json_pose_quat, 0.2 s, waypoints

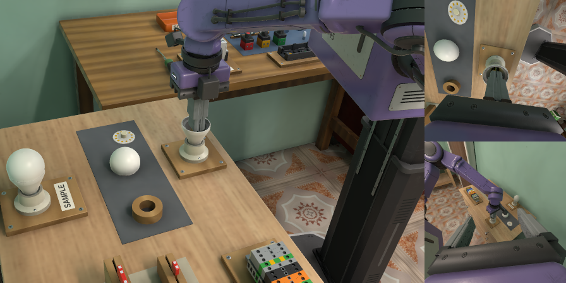R 365 -68 431, 43 76 -48, 90 -36 24, 94. L 482 134 92, -1 0 -100, -98 -19 1, 0. Camera 682 852 626, -25 -75 -61, -97 25 9
{"right": {"position": [0.365, -0.068, 0.431], "rotation": [0.192, -0.675, -0.533, -0.472], "gripper": 0.094}, "left": {"position": [0.482, 0.134, 0.092], "rotation": [0.001, 0.770, -0.638, -0.003], "gripper": 0.000}}

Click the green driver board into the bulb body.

{"left": {"position": [0.482, 0.134, 0.082], "rotation": [0.001, 0.770, -0.638, -0.002]}}
